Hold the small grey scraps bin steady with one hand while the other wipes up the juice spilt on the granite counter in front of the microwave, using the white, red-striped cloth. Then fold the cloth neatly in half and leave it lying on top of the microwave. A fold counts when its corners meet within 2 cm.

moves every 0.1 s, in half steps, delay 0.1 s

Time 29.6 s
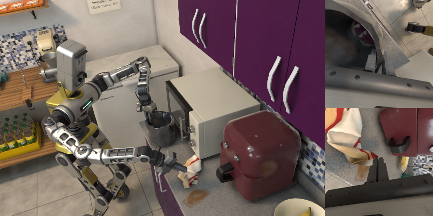C536 R507759480581559503559419503002e390729487 L459760579504600497418506557015e453703653

R509560569499480508500
R503558564499480508500
R498556561499480508500
R496552555499482508500
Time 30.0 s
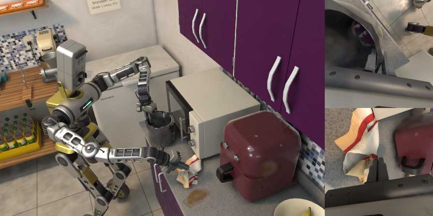C536 R509772495575564514563423513002e395734495 L459760579504600497418506557015e453703653

R493544543501486506500
R489536527
R486528516500496500500
R483524510
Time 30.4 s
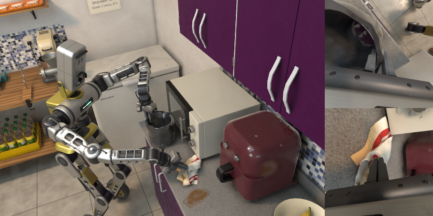C536 R507781503572567521564426518002e396739497 L459760579504600497418506557015e453703653

R485524508
R485522508
R485518512
R482516520498498504500
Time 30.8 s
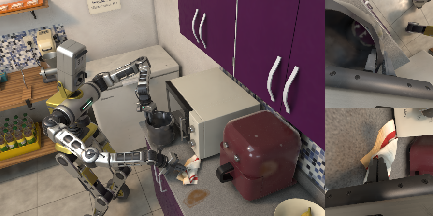C536 R504784504573566521563424518002e393742494 L459760579504600497418506557015e453703653

R479516528499496506500
R474516539501494506500
R471516545501494506500
R471516547501494506500
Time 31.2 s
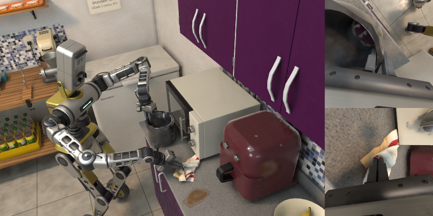C536 R500784510572566522563425520002e390742490 L459760579505600497418506557015e453703653

R471516547501492506500
R468516544501492506500
R464516540501494506500
R459516535499494506500
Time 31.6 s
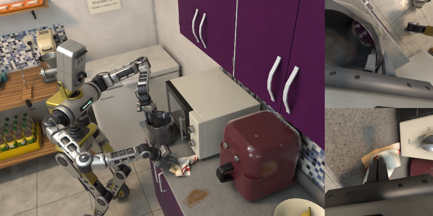C536 R494784519570567525563425523002e386742487 L459760579505600497418506557015e453703653

R457516529
R454516521501496506500
R450516517501496506500
R447516516499496506500
